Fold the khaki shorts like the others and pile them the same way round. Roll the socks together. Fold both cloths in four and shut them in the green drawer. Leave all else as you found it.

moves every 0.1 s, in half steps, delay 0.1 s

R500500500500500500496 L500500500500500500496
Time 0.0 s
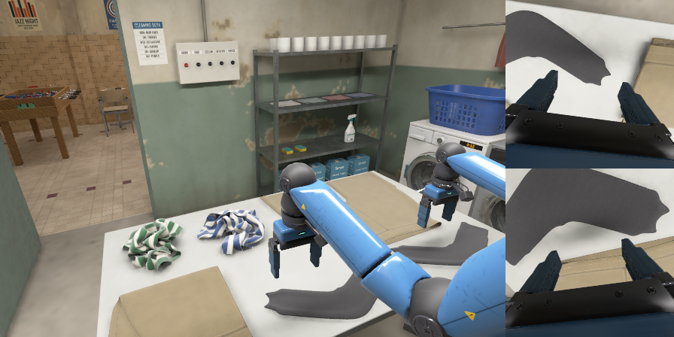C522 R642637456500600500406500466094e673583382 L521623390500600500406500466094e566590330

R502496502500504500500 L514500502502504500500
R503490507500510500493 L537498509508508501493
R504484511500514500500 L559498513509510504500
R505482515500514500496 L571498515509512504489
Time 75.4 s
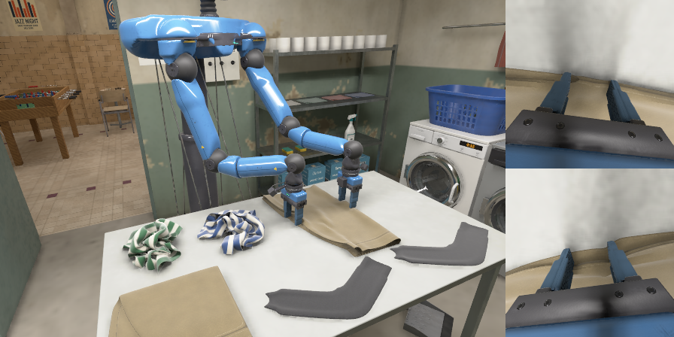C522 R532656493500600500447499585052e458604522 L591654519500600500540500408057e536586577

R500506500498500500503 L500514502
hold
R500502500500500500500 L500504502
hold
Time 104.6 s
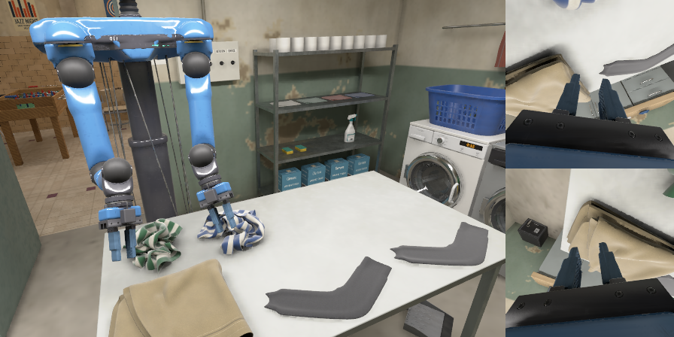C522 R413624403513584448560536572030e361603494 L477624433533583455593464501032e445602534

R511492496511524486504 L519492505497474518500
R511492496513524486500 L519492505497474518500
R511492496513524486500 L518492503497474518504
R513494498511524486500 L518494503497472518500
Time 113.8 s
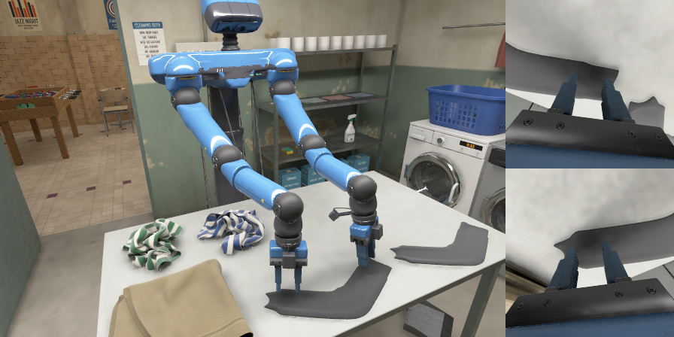C522 R518651401499598483600500494039e475585478 L580651428514598489565500576040e551588511

R502524500 L500522502
R502520500 L502520502500500502500
R500516502 L502518500
R500508502
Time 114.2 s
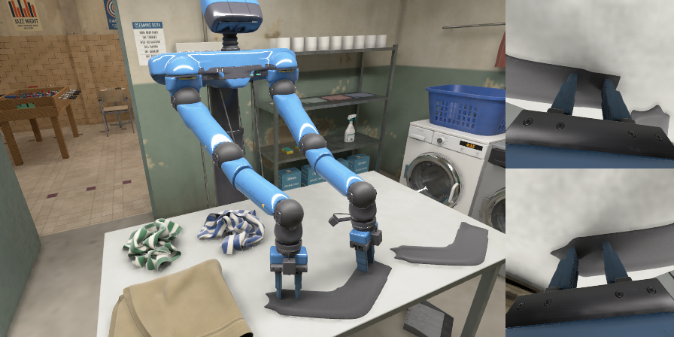C522 R518656401499598483600500494039e476583477 L580656428513599489565500576040e551587511

hold
R500504500
hold
hold
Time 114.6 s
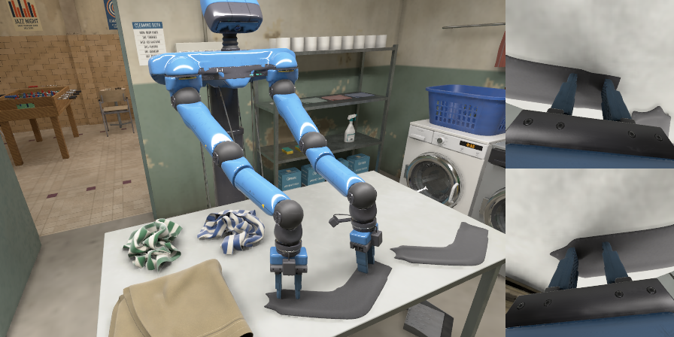C522 R518656401499598482600500494039e476582477 L580656428513599489565500576040e551586510

R500504500500500502494 L500504500500500500493
hold
hold
hold
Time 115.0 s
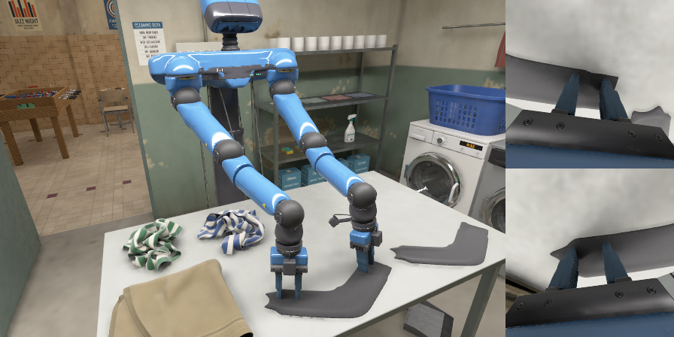C522 R519656401499598482600500494039e477580477 L580656428513598488565500576033e551586510

hold
hold
R498504500500500500493 L500504500502500500494
hold
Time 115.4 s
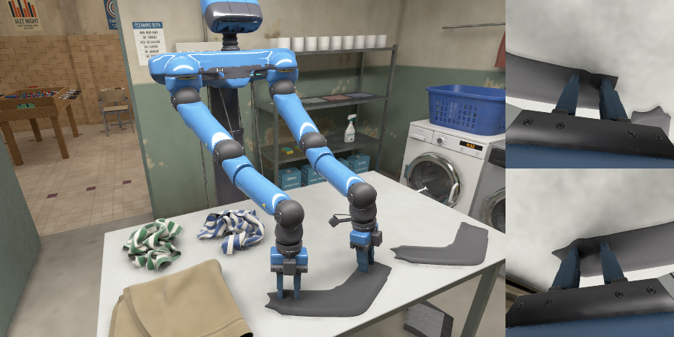C522 R519656401499598482600500494027e477580477 L580656428513599489565500576028e551586510

hold
hold
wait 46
R500504500502500500494 L500504500500500500493
hold
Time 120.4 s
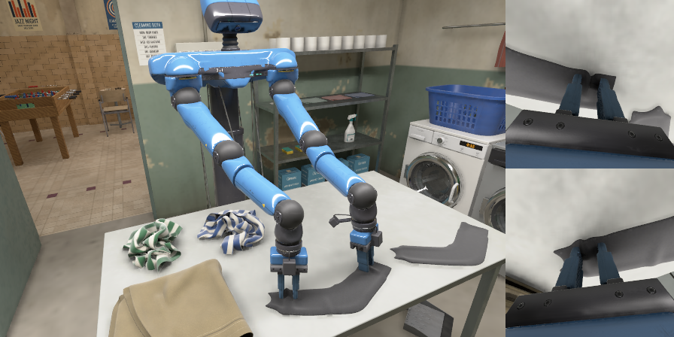C522 R519656401499598482600500494026e476581477 L580656428513599489565500576027e551584510

hold
hold
hold
hold
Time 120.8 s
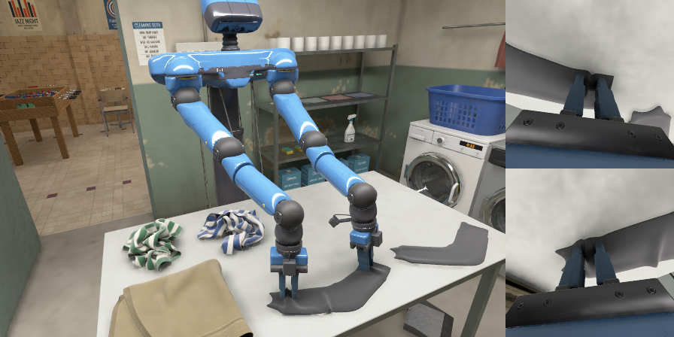C522 R519656401499599483600500494020e477578476 L580656428513599489565500576020e551584510

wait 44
R500504500500500500493 L500504500500500500493
hold
hold
L500504502500500500504
hold
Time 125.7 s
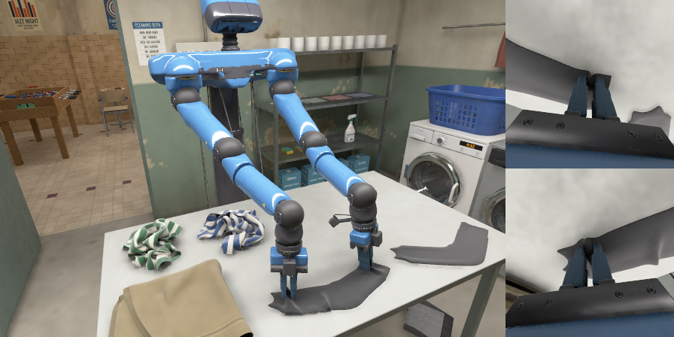C522 R519656401499599483600500494013e477578476 L580656428513599489565500576014e551585510

L500504500
hold
R498504500500500500495 L500504500500500500495
hold
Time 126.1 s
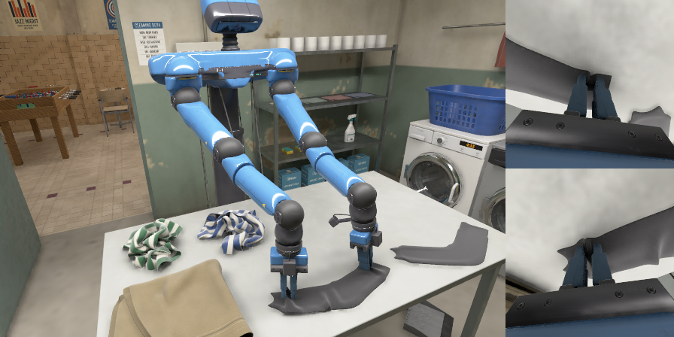C522 R519656401499599483600500494013e477578476 L580656428513599489565500576014e551585510

R500504500500500500495 L500504500500500500494
R500504500500500500497
hold
R498504502500500500505
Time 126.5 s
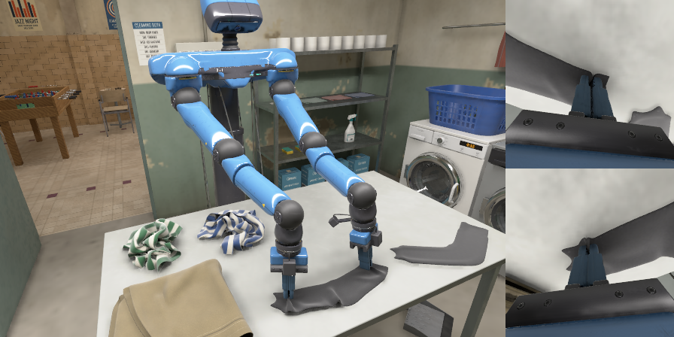C522 R519656401499598483600500494004e477579476 L580656428513599489565500576007e551586510

R498504502500500500495 L500504500500500500495
hold
hold
hold
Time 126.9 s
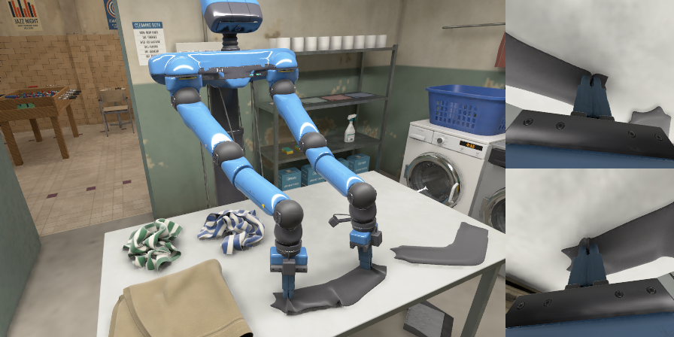C522 R519656402499598483600500494003e476582477 L580656428513598488565501576004e551586510

hold
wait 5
R508484499496500501500 L495484495499502496500
R516466501489498502500 L488466490495504493500
R516452503487496502500 L488452490492504490500
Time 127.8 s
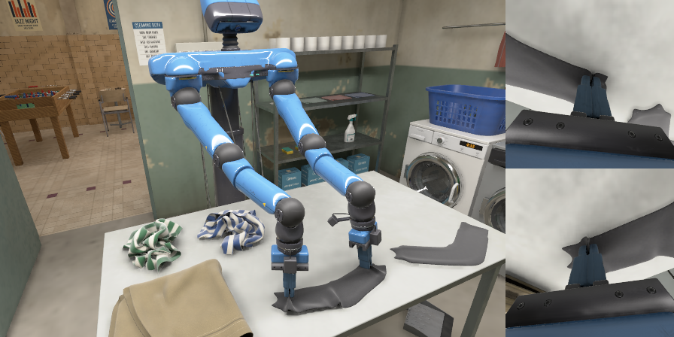C522 R520654401499598480600500494003e476584478 L579654427515598487565500576004e550588511

R509446504488498500500 L491446494492502490500
R506442503486498500500 L492442499490502488500
R503442505486498501500 L494442501490502488500
R501440504486498501500 L496442501490502490500
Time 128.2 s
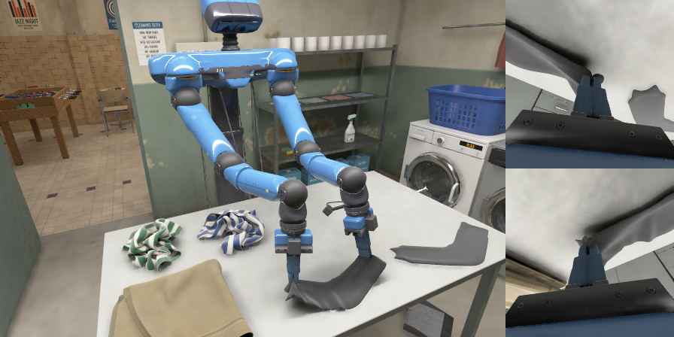C522 R522642402499595470600500497003e476593483 L577642426522595480567500574004e547595514

R501440504486498500500 L498440502492502490500
R499440504486498500500 L497440504492502488500
R499442504486496501500 L497442504490502488500
R499446504484496501500 L497446504490504488500
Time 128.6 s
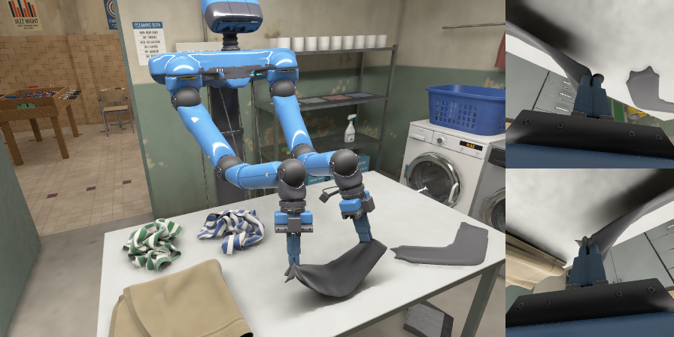C522 R522628403500591460600500498003e476598487 L576629426529591472568500573004e544600517

R499454506484498501500 L497452504490504488500
R500462502486498501500 L500462502490502490500
R500470500488498500500 L500470502492502490500
R500484500492498499500 L500484500
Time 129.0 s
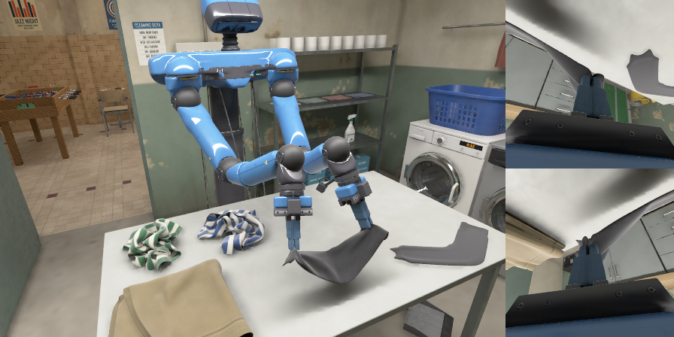C522 R522619404500586449600500501003e476601490 L576619427536586464570501572004e542603518

L500496500498500498500
hold
hold
hold
hold
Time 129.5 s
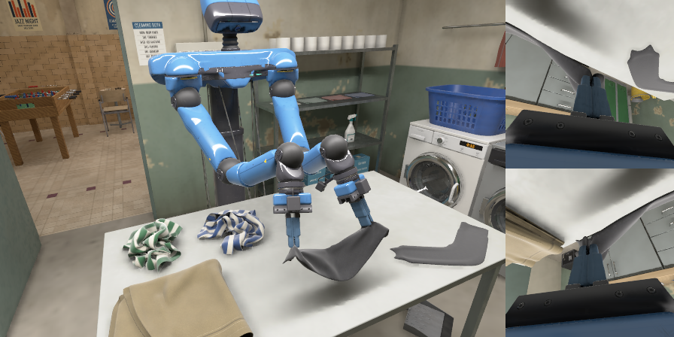C522 R522618403501585447600500501003e476602491 L576617427538585463570500571004e541603519

hold
R502498502
hold
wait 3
B499504500
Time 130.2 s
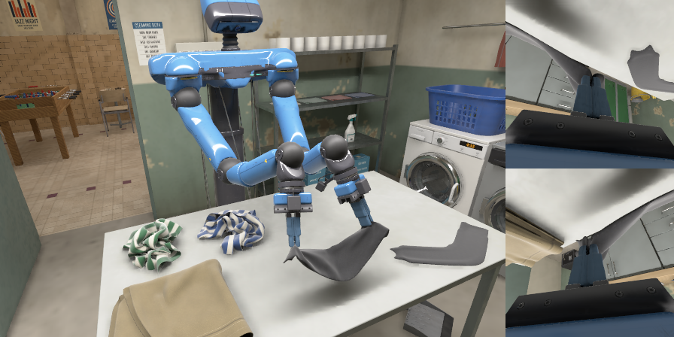C522 R522617404501585447600500501003e476602491 L576617427538585463570500571004e541603519

B497512500
B494522501
B492532501
B490540501
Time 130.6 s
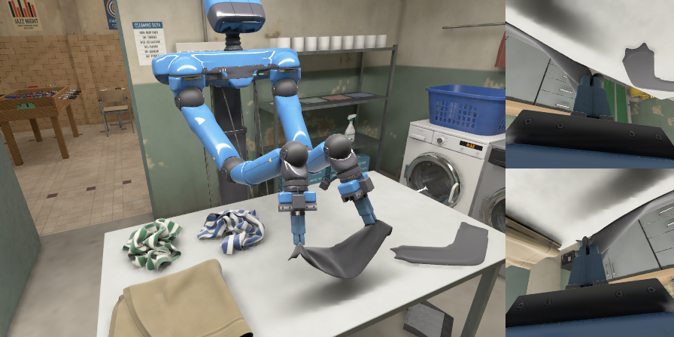C522 R527618407501585448600499501003e480602494 L581618431538585463570499572004e546603522

B488546501
B486550501
B486551501
B487550501
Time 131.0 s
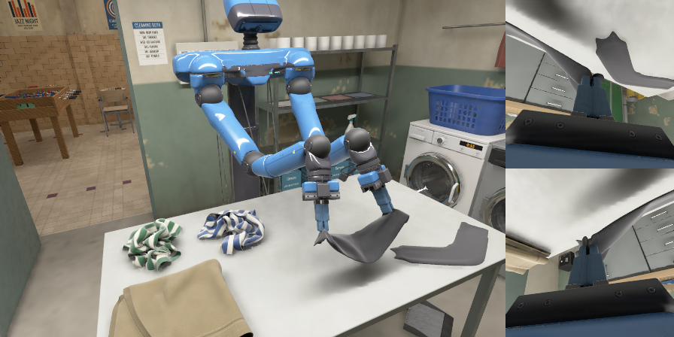C522 R546617422501585447600500502003e497602507 L600618445538585463570500572004e562603535

B488547501
B489542501
B491534501
R494500497500500500500 B494525500
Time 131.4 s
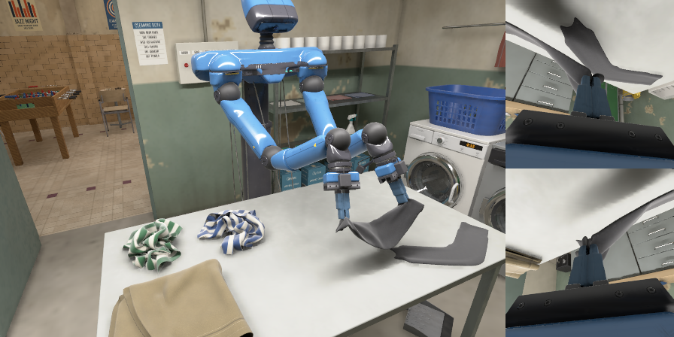C522 R563617435501585447600500502003e514602520 L617618459538585463569500572004e580603549

B496516500
B498507500
R496502497 B500508500
B500518500
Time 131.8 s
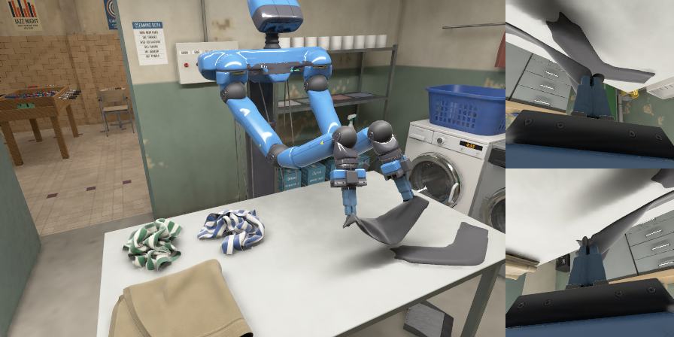C522 R568617439501585447600500502003e521602525 L622617462538585463569500572004e586603554

B499530500
B499540501
B499549501
B499555500
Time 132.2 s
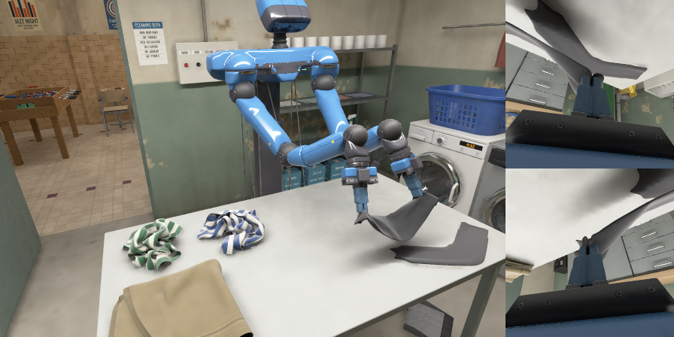C522 R581617445501585447600500502003e532602530 L635617468538585464569500572004e597603559

B499557500
B499555500
B499552499
B499547500
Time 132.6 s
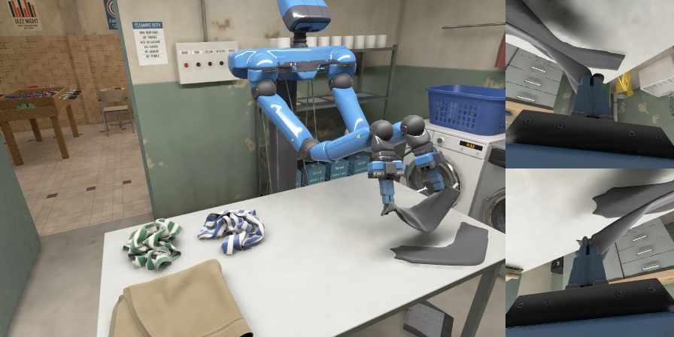C522 R604617455501585447600500502003e555602541 L658618479538585463569500572004e620603569

B499539500
B499529500
B499517500
hold
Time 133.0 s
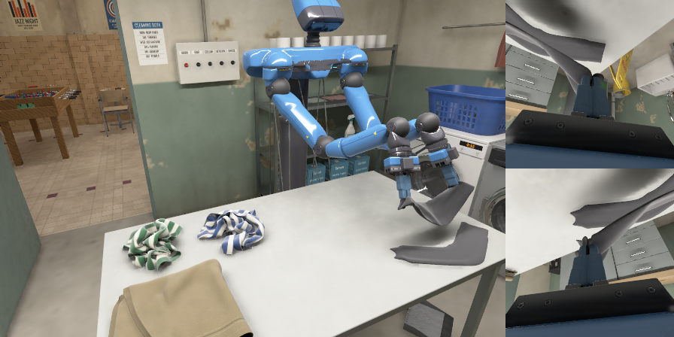C522 R619617462501585447600500502003e571602548 L673618486538585463569501572004e636603577

hold
hold
hold
hold
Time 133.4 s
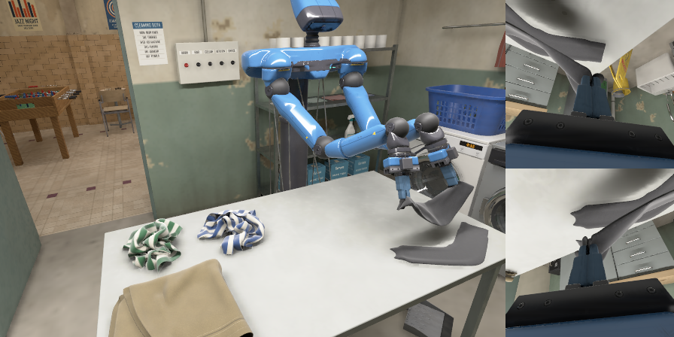C522 R618618462501585447600500502003e572602549 L671617485538585463569500572004e637603578

hold
hold
hold
R508504479493494495500 L508504479492504497500
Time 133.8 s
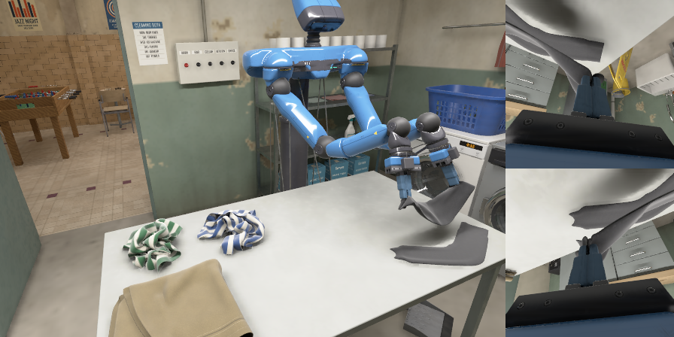C522 R619617462501585447600500502003e572602549 L673618486538585463569500572004e637603578

R524510458486490489500 L522510459485510495500
R534514445484488489500 L532512445480512496500
R540514436484488489500 L538514436478512496500
R541516428484488489500 L541516432479512494500
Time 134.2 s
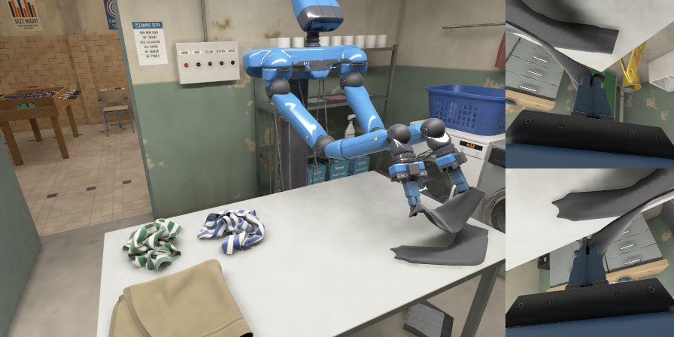C522 R624620453510579440599494509003e571601548 L678620476537579452574506567004e639603577

R542516426482488489500 L541516430481512495500
R541518432482488489500 L537518431480512496500
R538520438484488489500 L536518437478512496500
R529522450484486489500 L527520450479512494500
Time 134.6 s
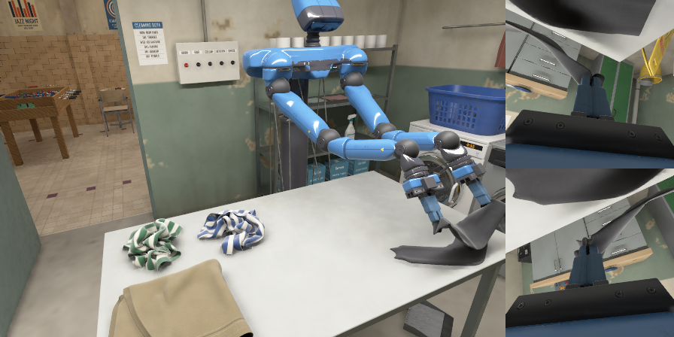C522 R633624437522570432598488519003e573592542 L686624461535570438580512559004e644596574

R520522465484488489500 L520522465481512495500
R511526482492492490500 L509526483488508500500
R502532498501496496500 L500530498497502504500
R497538508508500499500 L497538508505500505500
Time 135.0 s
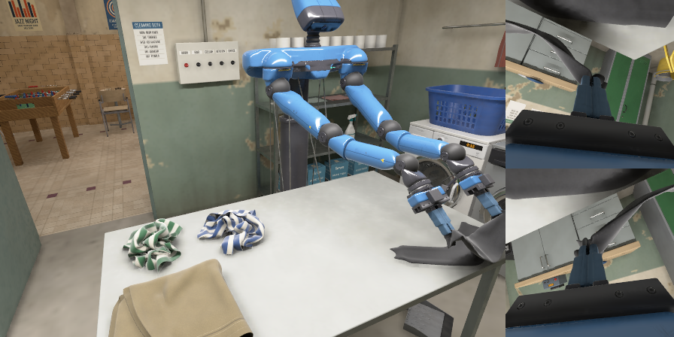C522 R637630430531562428595484527003e573585538 L690630455532563429584517552004e647593573

R494544513512502500500 L494542513509498508500
R491544515514504502500 L493542517510496510500
R491542517514504502500 L493542519510496510500
R490536523514504502500 L492538523511496508500
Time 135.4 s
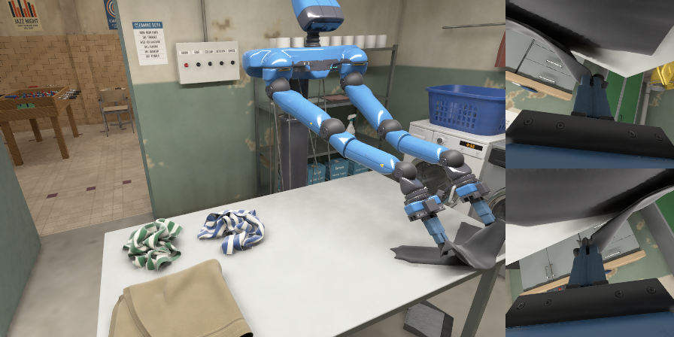C522 R636640433529569433596482523003e574580536 L689640457529569434581519555004e648592572

R487536526516504503500 L489534527512496510500
R485532530518504503500 L487532530514496511500
R482532533518506503500 L485532536514496511500
R484530534518506503500 L485530536514494511500
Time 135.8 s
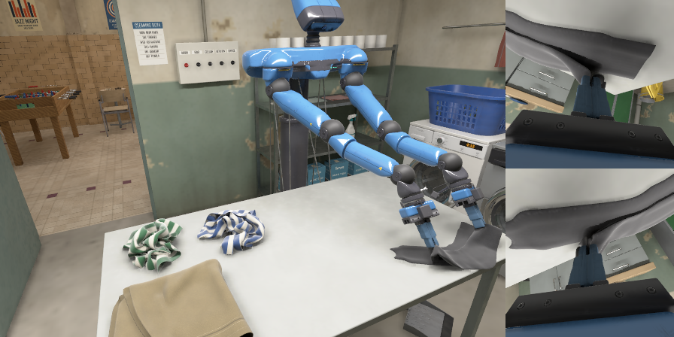C522 R633648439525577442597482518003e574581536 L686648464526577442578519560004e647593573

R486526534518506503500 L488526534514494511500
R487520528518506503500 L488520530514494513500
R488516522518504503500 L490516525514494511500
R492506513 L494508513509498506500
